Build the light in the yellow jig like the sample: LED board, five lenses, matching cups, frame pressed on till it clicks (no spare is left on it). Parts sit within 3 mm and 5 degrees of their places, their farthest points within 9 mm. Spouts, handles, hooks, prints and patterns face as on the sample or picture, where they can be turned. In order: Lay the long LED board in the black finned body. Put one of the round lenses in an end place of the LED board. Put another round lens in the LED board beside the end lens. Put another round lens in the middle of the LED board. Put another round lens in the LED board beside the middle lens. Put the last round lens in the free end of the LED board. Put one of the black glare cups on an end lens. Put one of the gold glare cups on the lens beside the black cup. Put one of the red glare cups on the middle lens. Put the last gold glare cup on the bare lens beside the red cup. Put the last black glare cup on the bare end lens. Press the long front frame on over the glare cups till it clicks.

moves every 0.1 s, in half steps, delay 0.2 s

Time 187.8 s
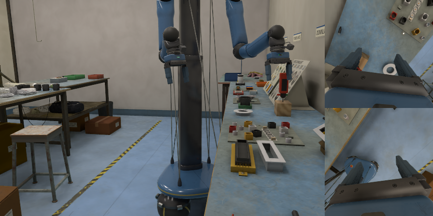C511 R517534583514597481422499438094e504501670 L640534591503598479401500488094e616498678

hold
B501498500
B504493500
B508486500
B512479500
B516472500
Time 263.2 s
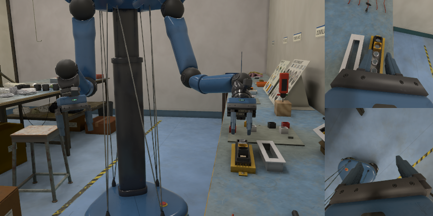C511 R419568492514597481421499438094e407536579 L561562471479560423403500526038e529530586

L515500607502502500500
L515500607502504500500
L517500609
L517502609500502500500
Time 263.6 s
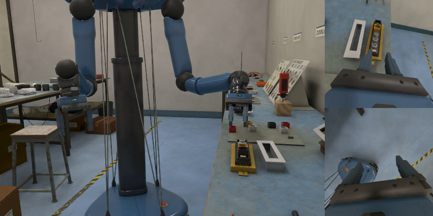C511 R419568492514597481421499438094e407536579 L564562494478561424404500527038e523534600

L515502607500504500500
L515506601
L513516589502502500500
L511526569502502500500
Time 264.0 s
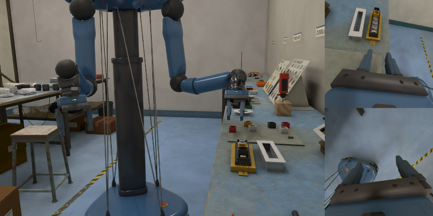C511 R419568492514597481421499438094e407536579 L568562518476561424404500530038e516536610

L507532548
L505532528500502500500
L503526514
L502518504
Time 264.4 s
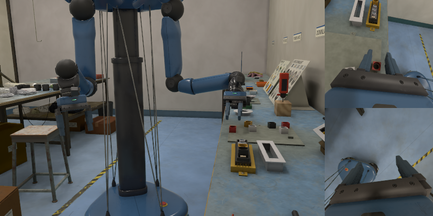C511 R419568492514597481421499438094e407536579 L570568532476561425405500531038e513536612

L500512502
hold
L500502500
hold
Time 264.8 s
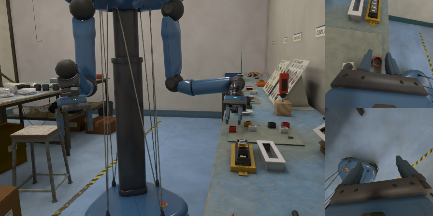C511 R419568492514597481421499438094e407536579 L570571533475561425405500531038e513536612

hold
L500510500
L500520500
L498520500
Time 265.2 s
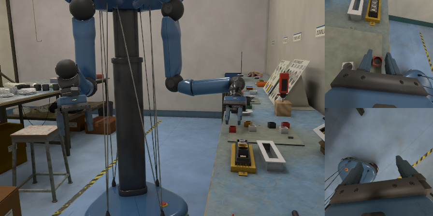C511 R419568492514597481421499438094e407536579 L570573533475561425405500531038e513536612

L498516500
L500512500
hold
L500502500
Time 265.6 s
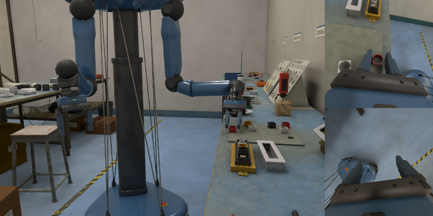C511 R419568492514597481421499438094e407536579 L570576533475561425405500531038e513536612

hold
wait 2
L500498500502498500486
hold
L500500500500500500500
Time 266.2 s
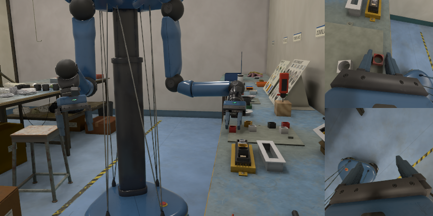C511 R419568492514597481421499438094e407536579 L570577533476561425405500531038e513536612

hold
hold
hold
L500492500
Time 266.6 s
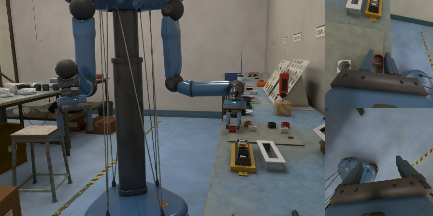C511 R419568492514597481421499438094e407536579 L570577533476562425405500530027e513536612

L500476498500500500497
L497458490
L496440478
L493438454
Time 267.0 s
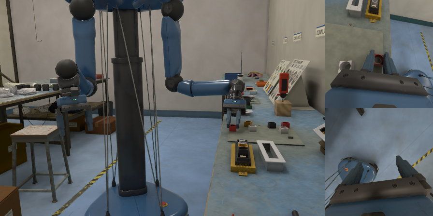C511 R419568492514597481421499438094e407536579 L570573533476562425405500530027e513536612

L490450427500498500500
L488468407
L485484399498498500500
L485496397498496500500
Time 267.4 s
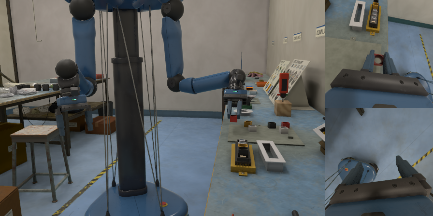C511 R419568492514597481421499438094e407536579 L568561520477562425405500530027e518536608

L487500397
L487500399
L485500399500498500500
L485500399500496500500
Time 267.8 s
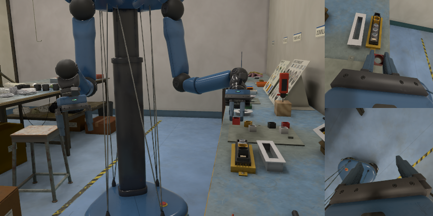C511 R419568492514597481421499438094e407536579 L565560497478562425404500528027e525534598

L488500403
L489502411
L490504423500498498500
L493504436500496498500
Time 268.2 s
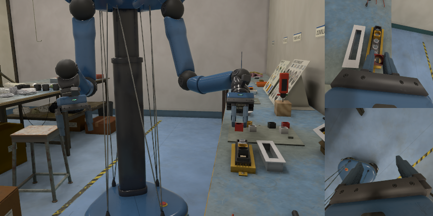C511 R419568492514597481421499438094e407536579 L561560472479562424404500527027e530529584

L495506448
L496508460
L497510470
L498512482
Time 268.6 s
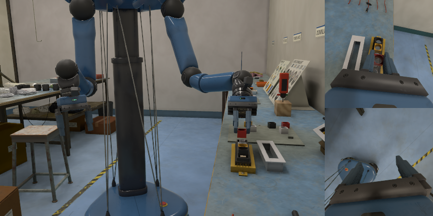C511 R419568492514597481421499438094e407536579 L560562461480562424403500525027e533525575

L499512490
L499510494
L500506498
hold
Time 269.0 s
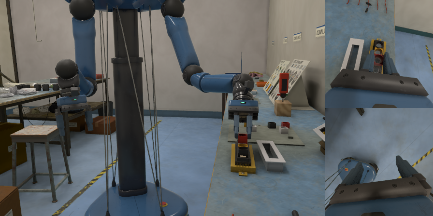C511 R419568492514597481421499438094e407536579 L559564457480562424403500525027e533524572

hold
hold
L500502500
L500504500498500502500
L500506500
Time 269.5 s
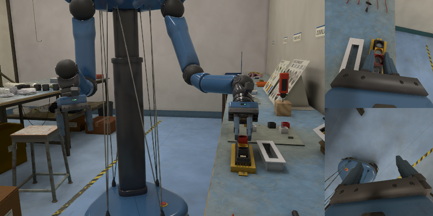C511 R419568492514597481421499438094e407536579 L559565457481562424403500525027e533524572

L500506500
L500508500
L500512500
L500512500
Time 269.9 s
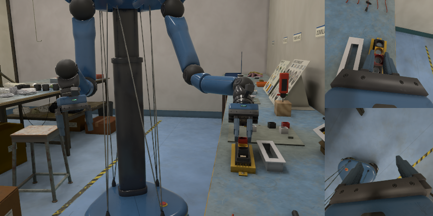C511 R419568492514597481421499438094e407536579 L559566457480561423403500525027e533523572

L500510500
L500508500
hold
hold
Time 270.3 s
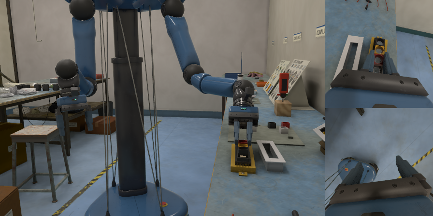C511 R419568492514597481421499438094e407536579 L559569457480561423403500525027e534523572

L500500500500500500511
hold
hold
hold
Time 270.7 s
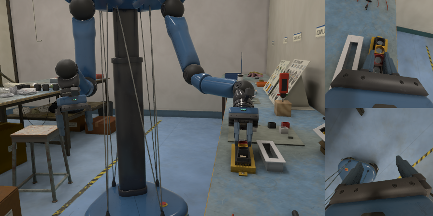C511 R419568492514597481421499438094e407536579 L559569457480561423403500525034e534523571

L500498502
L501486506
L504472516
L512466537500502500500
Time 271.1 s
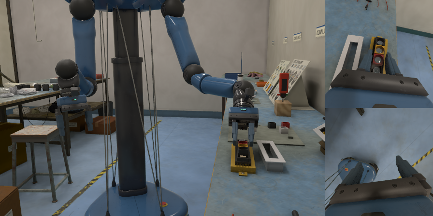C511 R419568492514597481421499438094e407536579 L560568457480561423403500525038e533524572

L521470562500506500500
L527482584500508500500
L532492595500510500500
L532496597500512500500
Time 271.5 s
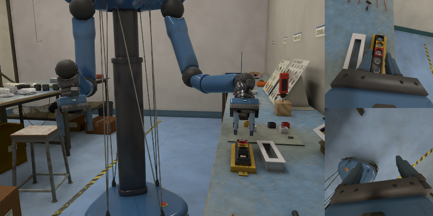C511 R419568492514597481421499438094e407536579 L564562470478561424404500528038e533528581

L533498599500512500500
L533502599502512500500
L533502599502512500500
L533500599500512500500
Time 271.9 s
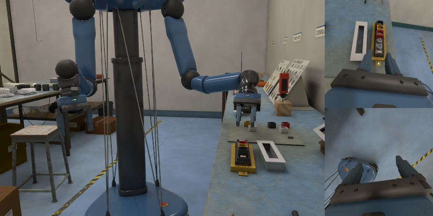C511 R419568492514597481421499438094e407536579 L571562492471562427407500536038e532531592

L533500599500512500500
L533500601500512500500
L535500599500512500500
L535500599500512500500
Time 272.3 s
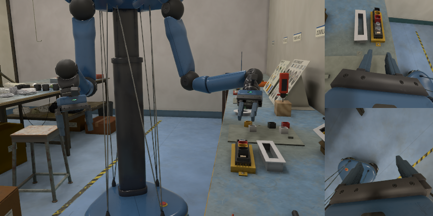C511 R419568492514597481421499438094e407536579 L578562514465562429410500544038e532533599

L533502599500514500500
L533502599502512500500
L532504597502512500500
L529512583500510502500
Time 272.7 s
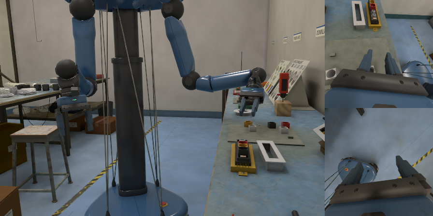C511 R419568492514597481421499438094e407536579 L586562539459562433415501553038e535533604

L523522568500510502500
L517530548502508500500
L511530531
L506526517500502500500
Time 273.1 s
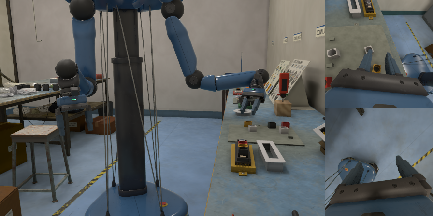C511 R419568492514597481421499438094e407536579 L591566552454562436418500558038e539532607

L501520508
L500514502
L500508500
hold
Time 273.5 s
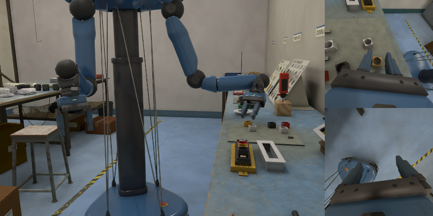C511 R419568492514597481421499438094e407536579 L591571554454561436419500559038e540531607

hold
L500510500
L500522500
L502522500
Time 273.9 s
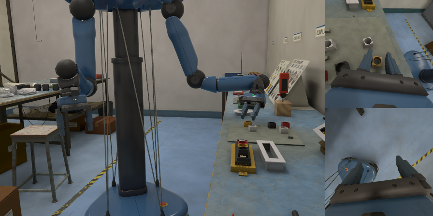C511 R419568492514597481421499438094e407536579 L592572554454562436419500559038e540531607

L502516500
L502510500
L500506500
hold
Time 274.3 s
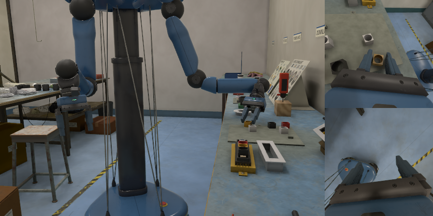C511 R420568492514597481421499438094e407536579 L592576554454561436419500559038e541531607

hold
hold
L500500500500500500486
hold
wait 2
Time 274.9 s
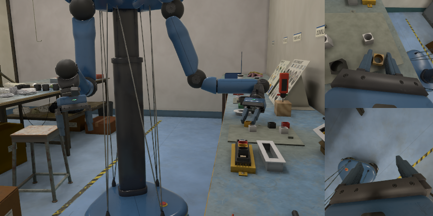C511 R419568492514597481421499438094e407536579 L592577554454562436419500559038e541531607

hold
hold
L500490500500502500496
L500474498
L497456488500498500500
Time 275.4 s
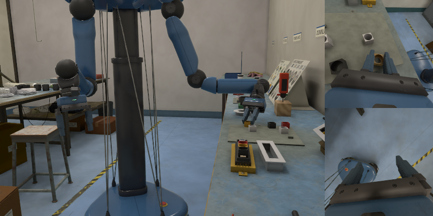C511 R419568492514597481421499438094e407536579 L592577554454562436419500559028e541531607

L489438475500494500500
L481436452500492500500
L474452424500490500500
L468470405498488500500
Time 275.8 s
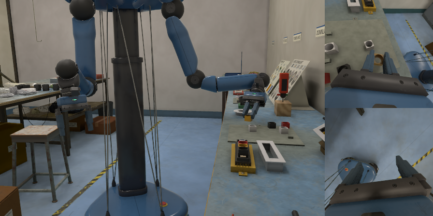C511 R420568492514597481421499438094e407536579 L590566550456562435418500557027e538532606

L465488397498486500500
L465498397500486500500
L467500399500488500500
L465500397498488500500
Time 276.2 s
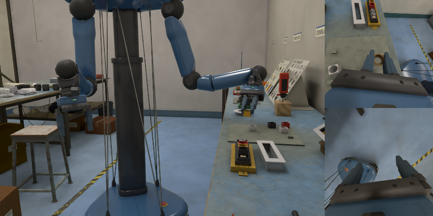C511 R419568492514597481421499438094e407536579 L583560529462562432413500549027e533533602

L465502397498486500500
L467502397500486500500
L467500397500488500500
L467500399498488500500
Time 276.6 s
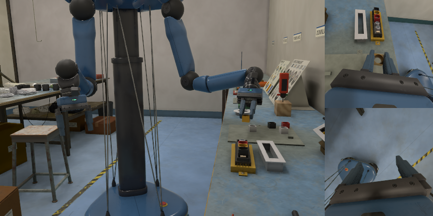C511 R419568492514597481421499438094e407536579 L575561506468562428409500541027e532532596

L467502401498486500500
L470502407500488498500
L473502418500490498500
L477504432500490500500
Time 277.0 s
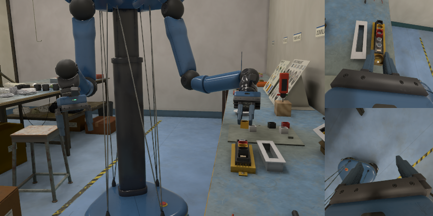C511 R419568492514597481421499438094e407536579 L568561483474562426405500532027e532530587

L482506444500492500500
L487508455500494500500
L491512469
L494512479
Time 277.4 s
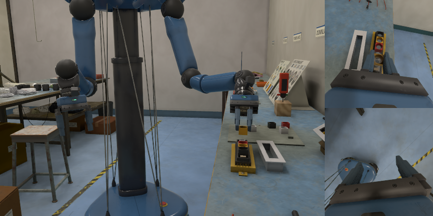C511 R419568492514597481421499438094e407536579 L562562467480562424403500526027e532527580

L495512486
L497510494
L500506498
L500502500
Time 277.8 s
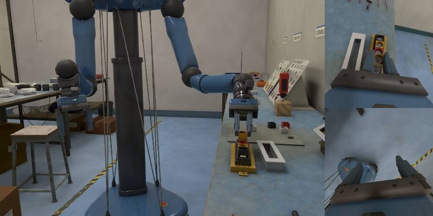C511 R419568492514597481421499438094e407536579 L561564464480562424403500525027e532526578

hold
hold
L500502502
L500506502498498500500
L502508500
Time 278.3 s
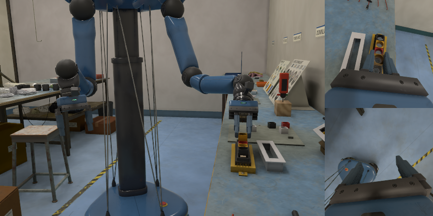C511 R419568492514597481421499438094e407536579 L561565464480562424403500525027e532526578

L500508500
L500508502
L500512502
L500512500
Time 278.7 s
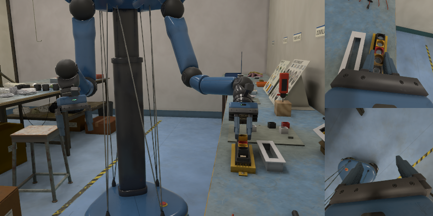C511 R419568492514597481421499438094e407536579 L561567464481561423403500524027e532527578

L500510500
L500508500
hold
hold
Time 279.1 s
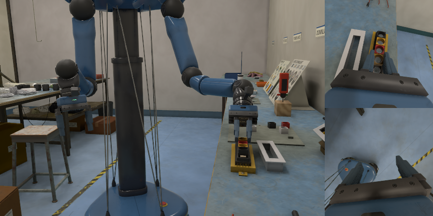C511 R419568492514597481421499438094e407536579 L561570464481561423403500524027e532527578

L500500500500500500511
hold
hold
hold
L500500500
